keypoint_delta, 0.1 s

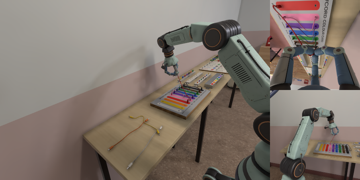R 248 337 918, 28 95 12, -27 -5 96, 4, tips 0 -11 133, 7 4 131, -10 6 133. Base. Camera 495, -4 42 91, 100 9 0

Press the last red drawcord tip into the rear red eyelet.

R522510520547479492548485483t500508494i497497499m508491492 B500500500
